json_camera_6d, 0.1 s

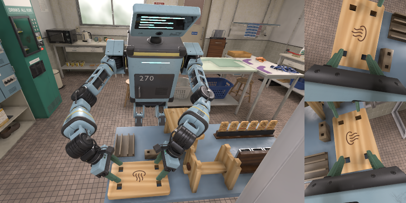R -146 301 641, 57 67 47, 9 52 -85, 69. L 26 300 658, -47 78 42, -9 -51 85, 70. Base. Camera 676, 4 -86 -51
{"right": {"position": [-0.146, 0.301, 0.641], "rotation": [0.816, -0.526, -0.239, 0.085, 0.519, -0.850], "gripper": 0.069}, "left": {"position": [0.026, 0.300, 0.658], "rotation": [-0.880, -0.359, -0.311, -0.092, -0.513, 0.853], "gripper": 0.070}, "base": [0.000, 0.000, 0.000]}

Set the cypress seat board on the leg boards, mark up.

{"right": {"position": [-0.145, 0.310, 0.645], "rotation": [0.813, -0.533, -0.235, 0.094, 0.519, -0.850], "gripper": 0.069}, "left": {"position": [0.028, 0.308, 0.663], "rotation": [-0.878, -0.363, -0.313, -0.092, -0.514, 0.853], "gripper": 0.070}, "base": [0.000, 0.000, 0.000]}
